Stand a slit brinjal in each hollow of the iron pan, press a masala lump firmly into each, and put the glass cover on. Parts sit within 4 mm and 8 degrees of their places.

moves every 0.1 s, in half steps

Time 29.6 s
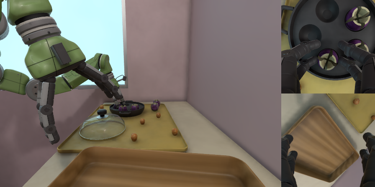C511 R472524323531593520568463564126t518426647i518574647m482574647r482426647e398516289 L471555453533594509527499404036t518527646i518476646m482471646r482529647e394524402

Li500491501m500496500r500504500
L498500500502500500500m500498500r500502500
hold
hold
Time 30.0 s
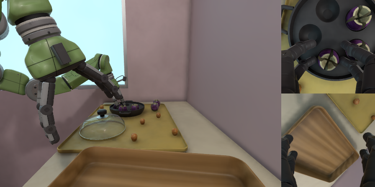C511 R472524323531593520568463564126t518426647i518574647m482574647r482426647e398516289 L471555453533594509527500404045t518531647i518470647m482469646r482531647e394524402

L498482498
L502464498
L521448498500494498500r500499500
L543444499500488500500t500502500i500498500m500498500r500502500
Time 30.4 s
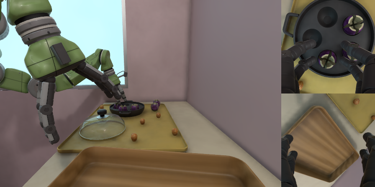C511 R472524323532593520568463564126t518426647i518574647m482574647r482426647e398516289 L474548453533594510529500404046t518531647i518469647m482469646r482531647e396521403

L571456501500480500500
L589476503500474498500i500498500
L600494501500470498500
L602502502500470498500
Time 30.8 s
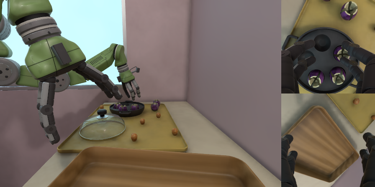C511 R472524323532593520568463564126t518426647i518574647m482574647r482426647e398516289 L493544454530594516547500412049t518533647i518468647m482467646r482533647e410515407

L600504501500470498500
L598506501503470497500
L594506502503472497500
L588506501501476496500
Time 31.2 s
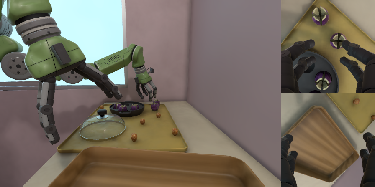C511 R472524323532593520568463564126t518426647i518574647m482574647r482426647e398516289 L513545455527594523564500423049t518533647i518467647m482467646r482533647e427507409

L567502500501480496500
L545500500500486498500
L523500499
L506498499500498498500
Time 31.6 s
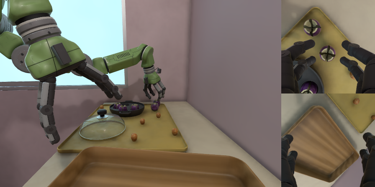C511 R472524323531593520568463564126t518426647i518574647m482574647r482426647e397516289 L522546455525594525570500429049t518533647i518467647m482467646r482533647e436499410

hold
hold
L500514502
L501528504
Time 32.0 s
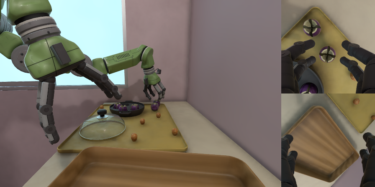C511 R472524323531593520568463564126t518426647i518574647m482574647r482426647e397516289 L522548455525594525570500429049t518533647i518467647m482467646r482533647e436500410

L501538504
L501536504
L498530502
L498522500t500497500i500503500m500502500r500497500
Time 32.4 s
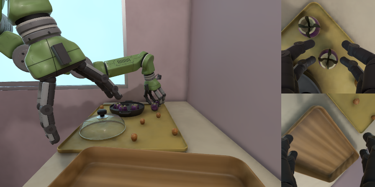C511 R472524323531593520568463564126t518426647i518574647m482574647r482426647e397516289 L523555456525594525571500429049t518533647i518467647m482467646r482533647e436502411

L498512500t500491500i500508500m500508500r500492500
L498504500t500487500i500512500m500512500r500488500
Lt500487500i500512500m500512500r500488500
Lt500494500i500512500m500499500r500501500
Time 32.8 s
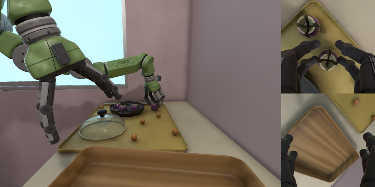C511 R472524323531593520568463564126t518426647i518574647m482574647r482426647e397516289 L523556456526593525570500429023t518519647i518479647m482472647r482527648e436502411

Lt500494500i500505500r500501499
Lt500499500m500503499r500497499
Lt500496498i500503498m500509498r500490498
Lt500494497i500508496m500514497r500485496
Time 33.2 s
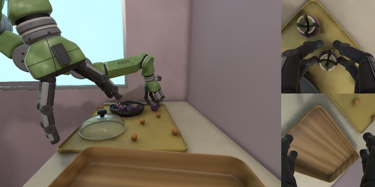C511 R472524323531593520568463564126t518426647i518574647m482574647r482426647e398516289 L523556456525593525571500429014t518515646i518485646m482472647r482527647e436502411

Lt500492496i500511495m500517495r500482495
Lt500494498
Li500505499
Lt500499500i500501500m500516496
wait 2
Li500501500
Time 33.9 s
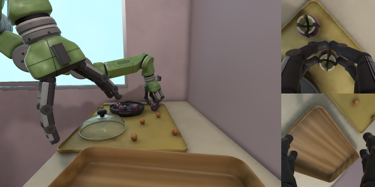C511 R472524323531593520568463564126t518426647i518574647m482574647r482426647e397516289 L523557456525593525571500429000t518508643i518493642m482473647r482526647e436502411

L497490497
L497472497
L485454501502498500500
L457440509502494500500
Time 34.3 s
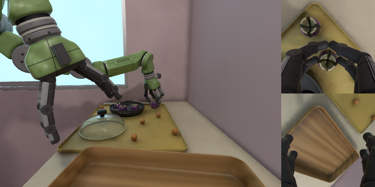C511 R472524323531593520568463564126t518426647i518574647m482574647r482426647e397516289 L522551456525593525571500429000t518508643i518494643m482473647r482526647e435502410

L429442517500490500500
L409452523500486500500
L398468525500486500500
L394482528500486502500
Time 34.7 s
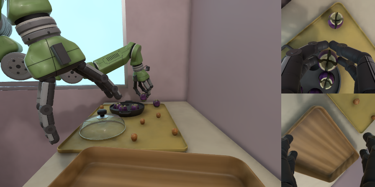C511 R472524323531593520568463564126t518426647i518574647m482574647r482426647e397516289 L505542461524593528577499436000t518508643i518494643m482473647r482526647e424508410

L394496528500484502500
L398510527500484502500
L409520521500486502500
L433524516500490502500
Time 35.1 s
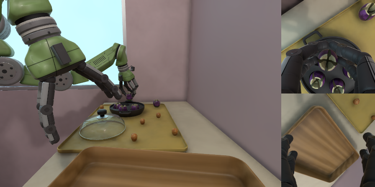C511 R472524323531593520568463564126t518426647i518574647m482574647r482426647e398516289 L484543466521593530583499444000t518508643i518494643m482473647r482526647e411515409

L459522510500494502500
L483512504
hold
L498500498
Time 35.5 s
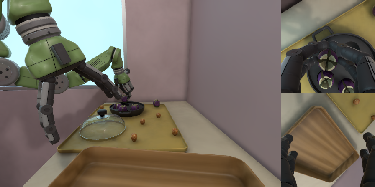C511 R472524323531593520568463564126t518426647i518574647m482574647r482426647e398516289 L479546468520593531584500446000t518508643i518494643m482473647r482526647e408517409

hold
hold
hold
hold
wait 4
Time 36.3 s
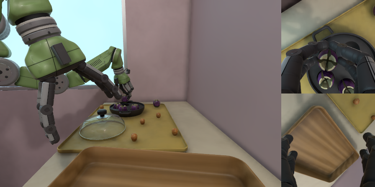C511 R472524323531593520568463564126t518426647i518574647m482574647r482426647e398516289 L479546468520593531584500446000t518508643i518494643m482473647r482526647e408517409

L500506500
L500518500
L500526502
L500530502
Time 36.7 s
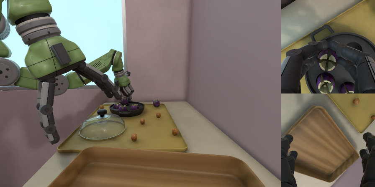C511 R472524323531593520568463564126t518426647i518574647m482574647r482426647e398516289 L479551468519593530584500446000t518508643i518494643m482473647r482526647e407519408

L500526500500500500500t500505501i500495501m500511497r500489497
L498520498t500515503i500484503m500503499r500498499
L498510498t500521503i500477504m500497500r500504500
L498506498t500517502i500480503m500496500r500505500
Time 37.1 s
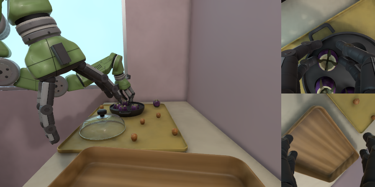C511 R472524323531593520568463564126t518426647i518574647m482574647r482426647e398516289 L479555468519593530584500446032t518525646i518477646m482471647r482528647e407521408

Li500488501
hold
hold
hold
L498478498
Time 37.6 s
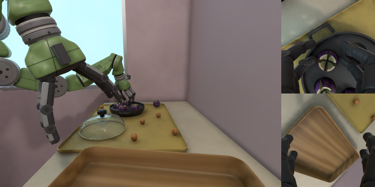C511 R472524323531593520568463564126t518426647i518574647m482574647r482426647e398516289 L479555468519593530584500446046t518531647i518469646m482469647r482531647e407521408

L502458498
L528444502500506498500
L558444506502512498500t500502500i500498500m500498500r500502500
L586462510505516497500
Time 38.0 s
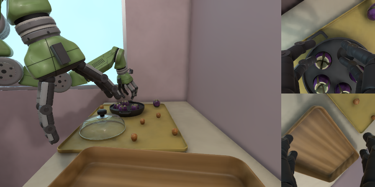C511 R472524323532593520568463564126t518426647i518574647m482574647r482426647e398516289 L485545469521593530582500443046t518531647i518469646m482468647r482531647e412515411

L602484512505518495500t500502500
L608498511506520493500
L608504511508520491500
L606506513508520491500
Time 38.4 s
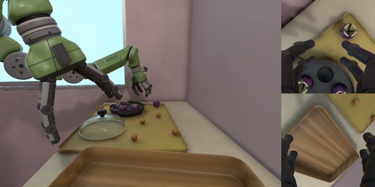C511 R472524324532593520568463564126t518426647i518574647m482574647r482426647e398516289 L508544472528591530573500432049t518533647i518467646m482467647r482533647e426506415

L598506511506520493500
L578504509506516493500
L554502504503512495500
L527500500
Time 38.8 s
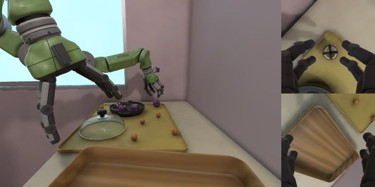C511 R472524324532593520568463564126t518426647i518574647m482574647r482426647e397516289 L525545474534589530565500424049t518533647i518467646m482467647r482533647e436495419

hold
hold
hold
L500512502502500498500
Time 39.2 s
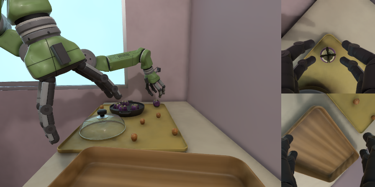C511 R472524323532593520568463564126t518426647i518574647m482574647r482426647e397516289 L526545474535589529564500424049t518533647i518467646m482467647r482533647e436495419

L503526503
L505536503
L503536503
L500532500
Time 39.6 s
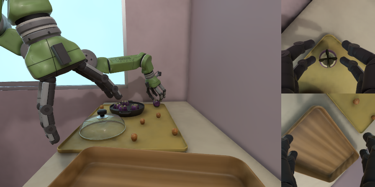C511 R472524323531593520568463564126t518426647i518574647m482574647r482426647e397516289 L528552475535589530564500424049t518533647i518467646m482467647r482533647e437495419

L498522500t500497500i500502500m500503500r500497500
L498512498t500492500i500508500m500508500r500492500
Lt500488500i500512500m500512500r500488500
L498498498t500488500i500512500m500512500r500488500
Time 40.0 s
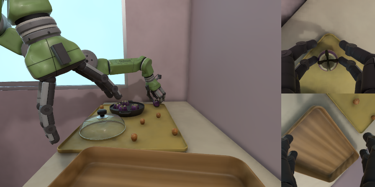C511 R472524323531593520568463564126t518426647i518574647m482574647r482426647e397516289 L528556475535589530565500424036t518525647i518474646m482472647r482528647e438495420

Lt500489500i500512500m500499500r500501500
Lt500500499i500501499m500506498r500494498
Lt500499498i500503498m500511496r500489496
Lt500497497i500506496m500516495r500484495
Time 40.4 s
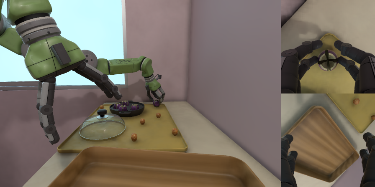C511 R472524323531593520568463564126t518426647i518574647m482574647r482426647e398516289 L528556475535589530564500424021t518519646i518481645m482473647r482527647e438495420

Li500507497
L497496497m500515496
hold
hold
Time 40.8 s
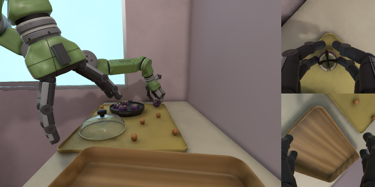C511 R472524323531593520568463564126t518426647i518574647m482574647r482426647e397516289 L528556475535589530564500424010t518514644i518488643m482473646r482527646e437496420

hold
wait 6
L495478495
L487458493
L461448483500504500500
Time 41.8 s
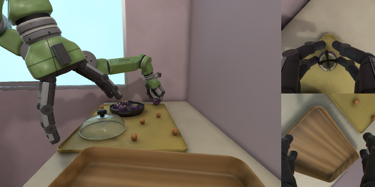C511 R472524324531593520568463564126t518426647i518574647m482574647r482426647e397516289 L527552475536588530564500424010t518514644i518488643m482473646r482527646e436497419

L431448471500508500500
L410454462500512500500
L403464458500512502500
L403484458498512502500
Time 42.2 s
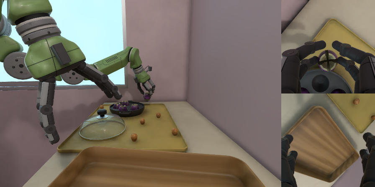C511 R472524323531593520568463564126t518426647i518574647m482574647r482426647e397516289 L510542468538588528559500419010t518514644i518488643m482473646r482527646e422510413

L408500462498512502500
L431516471500508502500
L455524480500504502500
L477518491500502502500
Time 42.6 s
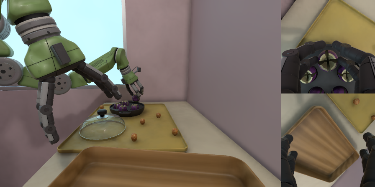C511 R472524323531593520568463564126t518426647i518574647m482574647r482426647e398516289 L496545461540588525554500416010t518514644i518488643m482473646r482527646e410519408

hold
hold
hold
hold
hold
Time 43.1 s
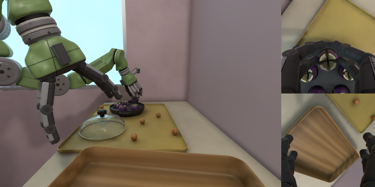C511 R472524323531593520568463564126t518426647i518574647m482574647r482426647e398516289 L495546461539588525553500415010t518514644i518488643m482473646r482527646e409519408

hold
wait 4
L498508498
L500518500
L502528500
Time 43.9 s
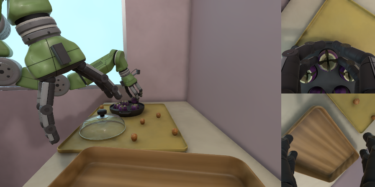C511 R472524323531593520568463564126t518426647i518574647m482574647r482426647e398516289 L495548461539588525553500415010t518514644i518488643m482473646r482527646e409520408

L500530500
L498526500t500504501i500495501m500510497r500490497
L498518500t500511502i500487503m500502499r500498499
L498512498t500515503i500482504m500497500r500503500
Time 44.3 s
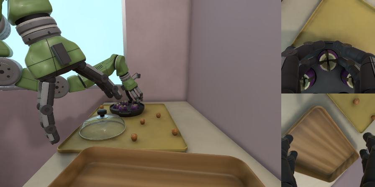C511 R472524323531593520568463564126t518426647i518574647m482574647r482426647e398516289 L495553462539588525553500415019t518518645i518484644m482473646r482527646e408522407

L498506498t500512502m500496500r500504500
Lt500507501m500496500r500504500
Lm500498500r500502500
hold
hold
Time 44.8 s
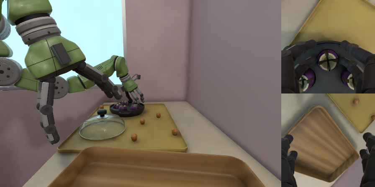C511 R472524323531593520568463564126t518426647i518574647m482574647r482426647e398516289 L495554462539588525553500415045t518531647i518470647m482469646r482531646e408522407

L498480500
L501460494500502502500
L517448477500506502500
L536450455497510503500t500497500i500503500m500503500r500497500
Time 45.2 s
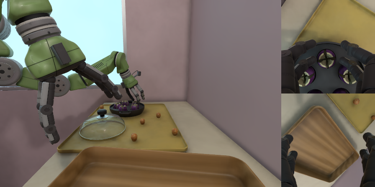C511 R472524324531593520568463564126t518426647i518574647m482574647r482426647e398516289 L497548460539589524552500414045t518531647i518470647m482469646r482531646e410519407

L553468434497516505500t500495500i500505500m500505500r500495500
L564492422496518507500t500495500i500505500
L567510416496520507500t500495500i500505500m500505500r500495500
L567514416496520507500t500496500i500504500m500505500r500495500
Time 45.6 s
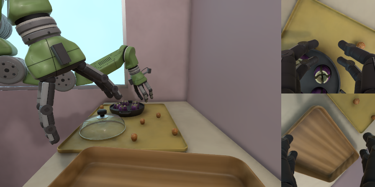C511 R472524323531593520568463564126t518426647i518574647m482574647r482426647e398516289 L508545447537591518543500410036t518526647i518474647m482473646r482527646e420514405

L564516420496518507500t500497499i500505499m500504499r500495499
L561512427497518505500t500499500i500501500m500501500r500499500
L548508441497514503500m500501500r500499500
L532502458498510502500
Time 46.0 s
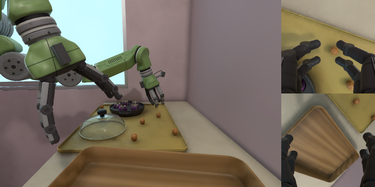C511 R472524323532593520568463564126t518426647i518574647m482574647r482426647e398516289 L523549429534593511529500404029t518523646i518478646m482477646r482523646e429508401

L515500479
L503498495500502500500
hold
hold
L498498500
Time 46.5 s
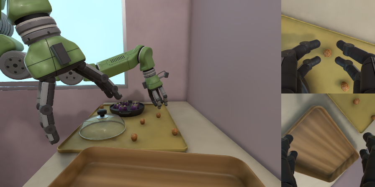C511 R472524323531593520568463564126t518426647i518574647m482574647r482426647e398516289 L525549426533594509527500404029t518523647i518478647m482478646r482522646e431507400

hold
L500506500
L502518502
L503530503
L503536503
